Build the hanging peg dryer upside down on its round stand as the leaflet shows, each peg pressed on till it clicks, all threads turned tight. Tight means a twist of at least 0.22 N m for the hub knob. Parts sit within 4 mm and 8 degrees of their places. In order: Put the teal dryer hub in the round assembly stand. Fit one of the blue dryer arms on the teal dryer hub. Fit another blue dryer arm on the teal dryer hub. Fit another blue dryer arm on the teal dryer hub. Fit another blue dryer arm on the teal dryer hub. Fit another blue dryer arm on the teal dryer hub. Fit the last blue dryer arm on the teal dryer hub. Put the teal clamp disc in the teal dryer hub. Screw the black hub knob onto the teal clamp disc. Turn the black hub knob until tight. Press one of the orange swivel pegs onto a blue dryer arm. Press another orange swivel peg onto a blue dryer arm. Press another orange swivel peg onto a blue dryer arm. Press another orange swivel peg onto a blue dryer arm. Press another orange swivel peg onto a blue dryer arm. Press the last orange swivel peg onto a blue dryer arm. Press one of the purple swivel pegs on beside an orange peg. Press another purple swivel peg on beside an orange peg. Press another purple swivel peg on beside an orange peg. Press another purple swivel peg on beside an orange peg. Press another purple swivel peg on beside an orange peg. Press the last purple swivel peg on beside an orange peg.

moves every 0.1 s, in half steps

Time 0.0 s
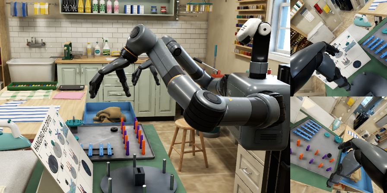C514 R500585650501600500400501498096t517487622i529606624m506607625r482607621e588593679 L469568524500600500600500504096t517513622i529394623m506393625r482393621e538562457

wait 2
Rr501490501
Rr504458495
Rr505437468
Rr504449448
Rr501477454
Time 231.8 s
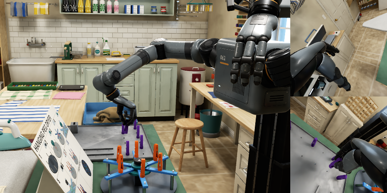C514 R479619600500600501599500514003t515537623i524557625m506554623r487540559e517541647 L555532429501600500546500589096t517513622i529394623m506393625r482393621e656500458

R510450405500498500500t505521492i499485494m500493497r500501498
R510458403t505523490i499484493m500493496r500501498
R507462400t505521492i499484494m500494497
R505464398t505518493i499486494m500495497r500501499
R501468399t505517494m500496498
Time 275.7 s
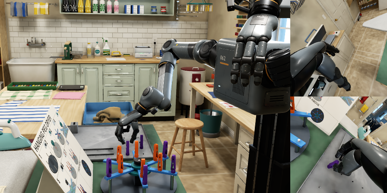C514 R482636581500600501401500485017t517532622i525565624m506565624r487540566e533543660 L555532428501600500546500589096t517513622i529394623m506393625r482393621e657501458

R500530500t501508498i500496499m500495499r500500499
Rt499496502i500500501m500500501r500500501
Rt500503500i500498500m500498500
Rt501510497i500494499m500495498r500500497
Rt500497500i500501500m500501500r500500501
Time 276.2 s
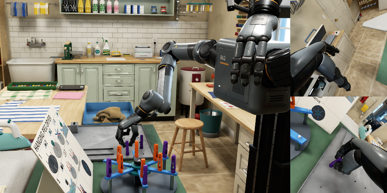C514 R482638581500600501401500485009t518537622i525562624m506561623r487540565e532546659 L555532428501600500546500589096t517513622i529394623m506393625r482393621e657500458

Ri500502501r500500501
Rt499492502i500503501m500504502
Rm500501501
R500500500t500502501i500497500m500498501
Rt500506500i499494500m500495500
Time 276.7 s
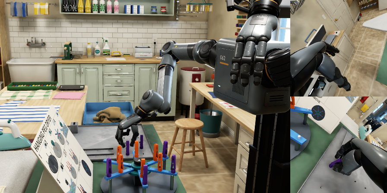C514 R482638581500600501401500485017t517530624i525563625m506564625r487540567e532546659 L555532428501600500546500589096t517513622i529394623m506393625r482393621e657500458

Rt500507500m500494500
Rt500506500i499494500m500494500
Rt500505500i499494500m500494500
Rt501506498i500496499m500497499
R500500500500502500500t502517494i499492497m500493496r500500498
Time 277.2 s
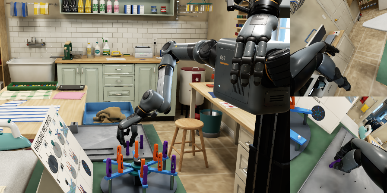C514 R482638581500600501401500485008t517534624i524558625m506558625r487540567e532546659 L555532428501600500546500589096t517513622i529394623m506393625r482393621e657500458

Rt503527488i499488494m500489493r500500497
R500496498t504529487i499486494m500488493
R499478494500494500500t504529487i499484493m500486493r500500497
R494456485500488500500t503527488r500500497
R485446454500470500500
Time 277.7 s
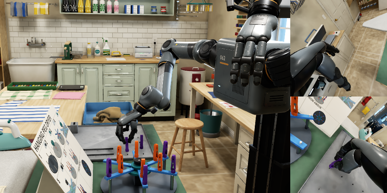C514 R481632578500600501402500479005t517537623i524558625m506558625r487541562e532543660 L555532429501600500546500589096t517513622i529394623m506393625r482393621e656500458

R475444422500452500500r500500497
R469448405500440500500
R466452399500432500500
R466458399500430500500r500501498e441486452
R467460395500430500500e434484440
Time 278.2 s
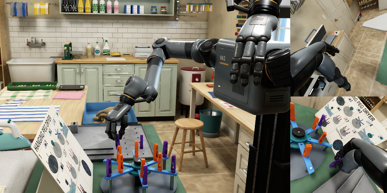C514 R472619552500600501431501427005t517537623i524558625m506558625r487541558e521541651 L555532429501600500546500589096t517513622i529394623m506393625r482393621e657500458

R467464395500434500500e431484428
R468474401498442500500r500501498
R476492424498458500500
R485508452500476500500
R493510479500488502500
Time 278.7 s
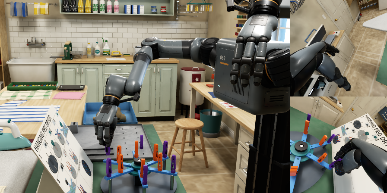C514 R465617531500600501466501406005t517537623i524558625m506558625r486542556e507539633 L555532428501600500546500589096t517513622i529394623m506393625r482393621e657500458

hold
hold
hold
hold
hold
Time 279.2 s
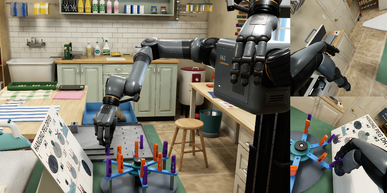C514 R465617531499600501466500406005t517537623i524558625m506558625r486542556e506539632 L555532428501600500546500589096t517513622i529394623m506393625r482393621e657500458

R500508502492488502500
R501516504486480503500
R499514504490486502500
R499508502
R500506500
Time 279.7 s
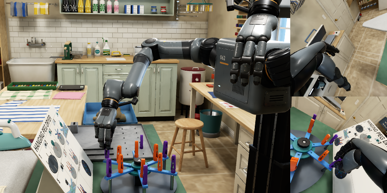C514 R465620532498600494475494403005t517537623i524558625m506558625r486542556e507540633 L555532429501600500546500589096t517513622i529394623m506393625r482393621e657500458

R501506498
R502504500
Rt502520492i499487495m500489495r500501500
Rt502518493i499490496
Ri499492497
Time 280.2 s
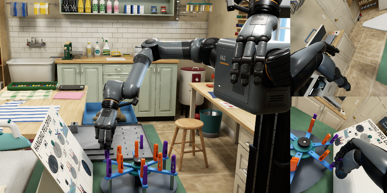C514 R466620532498600494475494403002t517538623i524555624m506558625r486543556e507541633 L555532429501600500546500589096t517513622i529394623m506393625r482393621e657500458

R500502500t501517494
R500510498
R500516498t501518493i499491497m500488494
R500520502t501521491i499490496m500487493
R499524504t502523490i499488495m500485493
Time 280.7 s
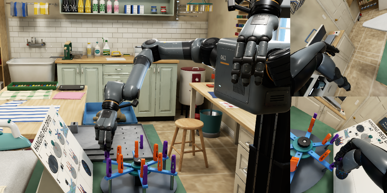C514 R466621531497600494476493403001t518539623i524555624m506558624r486543556e507542633 L555532428500600500546500589096t517513622i529394623m506393625r482393621e657500458

R499522502t502524489i499487494m500485492
Ri499488495
hold
hold
R499508504500484498500
